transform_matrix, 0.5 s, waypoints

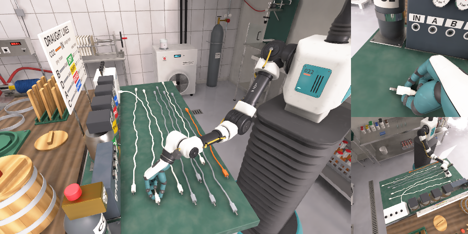R 672 -174 816, 24 48 -85, 89 -45 0, 4, tips 12 32 124, 16 58 125, 7 44 69, -10 40 61, -21 40 55. Base. Camera 845 189 1444, -49 -67 -56, -80 60 -1
matrix: 0.387 0.891 0.239 0.672 0.753 -0.454 0.476 -0.174 0.532 -0.004 -0.847 0.816; gripper: 0.004; thumb: 0.012 0.032 0.124; index: 0.016 0.058 0.125; middle: 0.007 0.044 0.069; ring: -0.010 0.040 0.061; little: -0.021 0.040 0.055
base: 0.000 0.000 0.000

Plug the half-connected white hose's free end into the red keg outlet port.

matrix: 0.391 0.889 0.240 0.670 0.751 -0.458 0.475 -0.176 0.532 -0.005 -0.847 0.834; gripper: 0.000; thumb: 0.021 0.065 0.108; index: 0.022 0.027 0.108; middle: 0.007 0.044 0.064; ring: -0.010 0.041 0.057; little: -0.021 0.040 0.052
